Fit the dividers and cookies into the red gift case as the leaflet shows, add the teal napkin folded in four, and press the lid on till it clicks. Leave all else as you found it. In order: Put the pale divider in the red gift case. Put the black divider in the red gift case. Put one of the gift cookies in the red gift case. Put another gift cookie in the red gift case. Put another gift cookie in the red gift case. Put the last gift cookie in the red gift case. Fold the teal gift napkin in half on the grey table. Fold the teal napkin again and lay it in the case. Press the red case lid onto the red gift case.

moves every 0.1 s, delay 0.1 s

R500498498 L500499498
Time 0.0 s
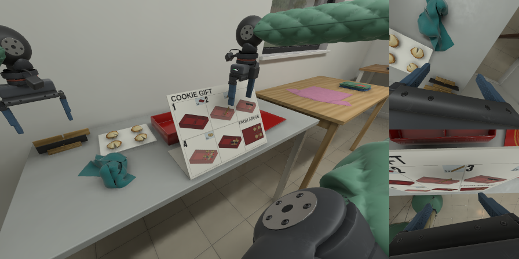C531 R542555394500600500572500569110e645493321 L385563361500600500428500430110e334525246 E455530

R500497499 L500497498
R500495499e497498507 L500495499e502499505
R500491498e497493507 L500491499e502495505
R500487498e498489507 L500487498e501491504
R500484498e498486507 L500484498e501487504
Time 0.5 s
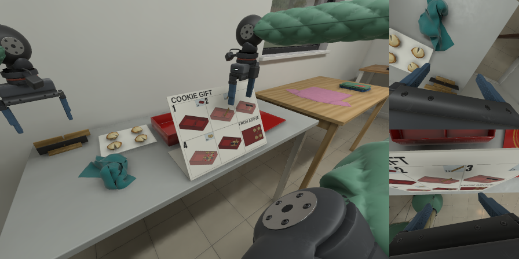C531 R542555394500600500572500570110e645493321 L385562361500600500428500431110e334525246 E455530

R500481499e497483508 L500481498e502484505
R500477499e497481507 L500478499e502482505
R500474498e497481507 L500474499e502481505
R500474498e497481507 L500474499e502480505
R500475499e497480507 L500475498e502480505
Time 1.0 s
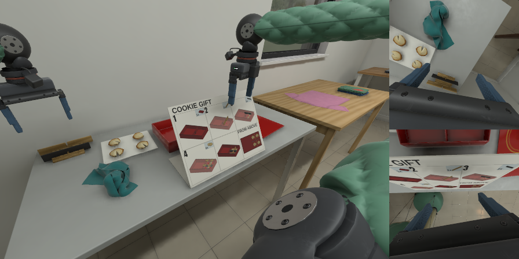C531 R542554394500600500572500570110e645494320 L385561361500600500428500431110e334526246 E455530

R501477499e497481507 L500478498e502482505
R500479498e497482507 L500479499e502483505
R500480498e497482507 L500480499e502484505
R500480498e497482508 L500480498e501484505
R500479498e498482508 L500479498e501483505
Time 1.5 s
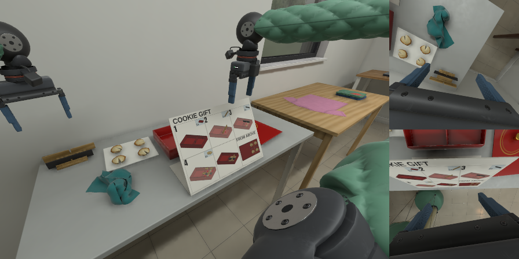C531 R542553394500600500572500570110e645493320 L385561361500600500428500431110e335525246 E455530

R500477498e497480508 L500477498e502481505
R500478498e497480507 L500478498e502481505
R500479499e497481508 L500479498e502482505
R500479499e497482508 L500480499e502483505
R500479498e497482508 L500479499e502483505
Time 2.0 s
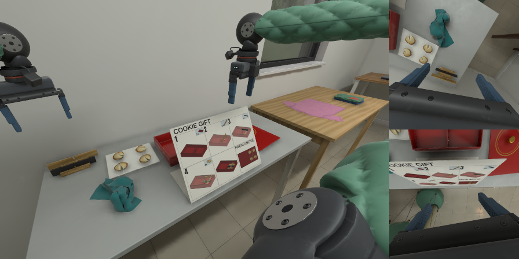C531 R542554394500600500572500570110e645493320 L385561360500600500428500431110e334526246 E455530

R501479498e498482507 L500479498e502484505
R501478498e497481508 L500479498e502483505
R500479498e497481508 L501480498e502483505
R500478498e497481508 L500478498e502482505
R500479498e497481508 L500479498e502482505
